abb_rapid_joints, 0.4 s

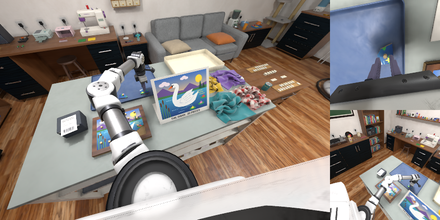R joints -29 93 101 58 81 82 49, 902 9 51, 0 0 -100, -97 -23 0, 24. Torso joints 629. Base. Camera 242 -16 613, 59 -13 -80, -21 -98 0
MoveAbsJ [-29.4,92.7,101.3,58.2,81.4,81.8,48.7], vmax, fine, tool0;
g_MoveTo 24.3;
Set_torso [629.5];
Set_base [0.0,0.0,0.0];

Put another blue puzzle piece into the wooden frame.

MoveAbsJ [-29.0,90.9,102.3,57.6,82.4,80.1,48.8], vmax, fine, tool0;
g_MoveTo 0.3;
Set_base [0.0,0.1,0.0];
